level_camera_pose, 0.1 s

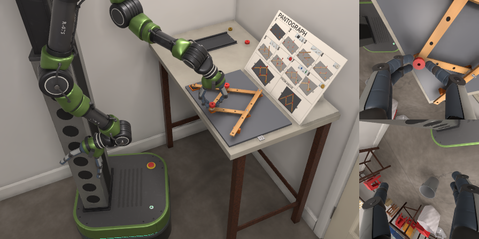R -429 1151 961, -52 85 -14, 85 52 -1, 126, tips 0 -75 146, 12 74 147, -12 74 147. L 92 1015 1165, -1 100 0, 100 1 -6, 25, tips 0 21 145, 12 -21 147, -12 -20 146. Base. Camera 1869, -3 69 73, 100 4 0
R393788490448585486585552499126t500500500i500500500m500500500 L523754541499600500600501494025t500500500i500500500m500500500 B500500500

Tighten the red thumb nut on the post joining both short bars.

R393788490449585486585552499126 L523754542500600500587500549027t500501499i500498500m500499500
